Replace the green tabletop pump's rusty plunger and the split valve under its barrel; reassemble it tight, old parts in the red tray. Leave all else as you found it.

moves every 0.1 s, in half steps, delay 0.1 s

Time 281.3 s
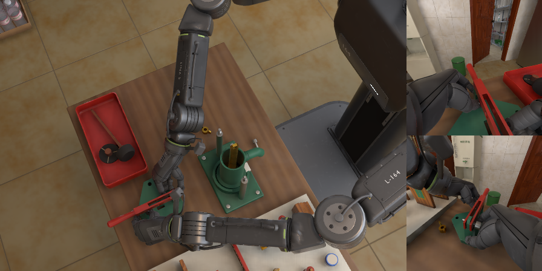C567 R478776324528579446411500454007t512526605i513555605m505537562r492534556l482533550e502714427 L459776311472579555589500546003t512472605i513449606m505464562r492466555l482468550e564721295

Rt504529486i506469486m500500498r500500498l500500498 Lt510451460i512543462r500500497l501500498
Rt507543470i510457469m500500497 Lt510453461m500500497l501500498
Rt509546464i512456463r500500497l501500498 L503496502499500502500m500500497r500500498l501500498
Ri512455462m500500497l501501498 Lt509456464i512545462r500500498l500500498
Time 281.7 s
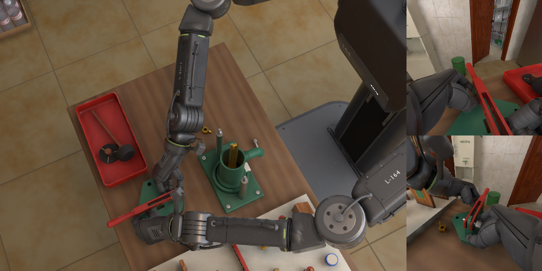C567 R478776324528579446411500454002t513530603i513554605m506537560r492534554l482533548e502714427 L459776312472579555589500546000t513466603i513447605m505463559r492467553l483467548e564721295

Rt508542467i512453461r500500498 Lt508458466i512547461m500500497r500500498l500500498
Rt507538470i513450460m500500497r500500498l500500498 Lt508461468i513549460r500500498l500500498
R503488502t507536472r500500498l500500498 L504486501
R503472502 L506470502t508462469i513550459m500500498r500499498l500499498e500478493
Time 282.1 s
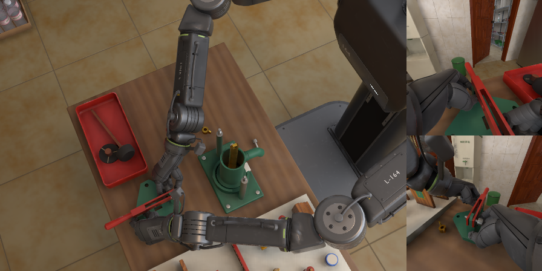C567 R478776324528579445411500454000t512536602i512559604m506537557r492534551l482534546e502714428 L459776312471579555589500546000t513463602i512443604m505463556r492467550l482467545e564721295

R509448504m500500498r500500498l500500498 L509446504e503460482
R516424509 L517420507e508442471
R525406513 L526398512500502500500t508463470m500499498r500499499l500499499e519428464
R533392516500500500500t508535473i514447460m500501498r500501498l500501499 L534386515
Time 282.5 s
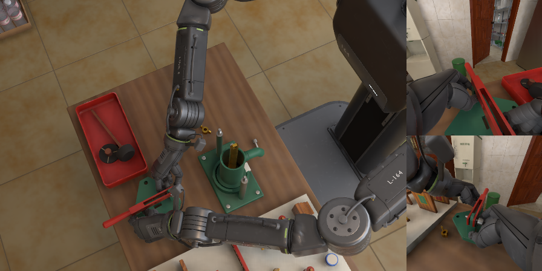C567 R478768325528579445411500454000t512536601i512560604m506537555r492534549l482534544e501710429 L459769312472579555589500546000t513462602i512443604m505463554r492466548l482466544e565715292

R539386518500502500500 L539380518
R543386519 L543380519500502500500
R546388521e501438533 L546382521r499499499l500499500
R549388521500500500500e503438530 L550384524500504500500
